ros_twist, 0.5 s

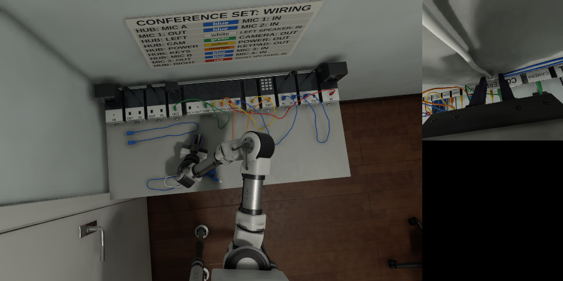R 669 175 17, 80 -15 -58, 19 98 0, 26. Base. Camera 489 109 1319, 13 1 -99, 4 -100 0

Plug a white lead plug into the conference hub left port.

twist: {linear: {x: 0.000, y: 0.000, z: 0.000}, angular: {x: 0.00, y: 0.00, z: 0.00}}
gripper: {position: 0.000}
cmd_vel: {linear: {x: 0.000, y: 0.000}, angular: {z: 0.000}}
